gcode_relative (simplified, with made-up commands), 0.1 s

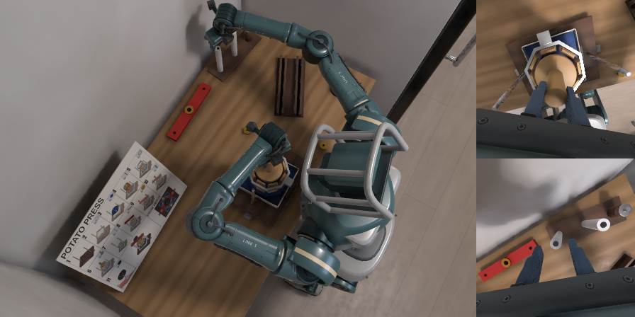R 661 -329 195, 25 -6 -97, -32 -95 -2, 42. L 286 -18 220, 0 0 -100, -51 -86 0, 31. Base. Camera 97 436 1607, 19 -28 -94, -87 -50 -3

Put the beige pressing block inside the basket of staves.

T2 G91 G1 X0.0 Y0.1 Z-14.9 A0.0 B0.0 C0.0 S24.8
